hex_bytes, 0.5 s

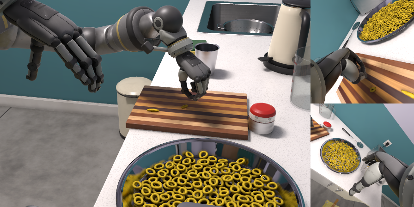R -132 222 469, 0 100 0, 98 0 -20, 81, tips 13 -10 103, 18 89 104, 3 90 105, -11 90 102, -24 88 86. L 86 443 796, 0 100 0, -69 0 73, 0, tips 15 -34 90, 16 -43 91, 5 -36 61, -8 -34 54, -18 -33 49. Camera 510, -1 50 87, 100 1 0

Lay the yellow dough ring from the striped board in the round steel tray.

7FE8018008008007FF0008008008008008008008008008008008008008008008006D39ED8738017FC91CD797F98BD8227E17218188017FF8118018008117FC800810
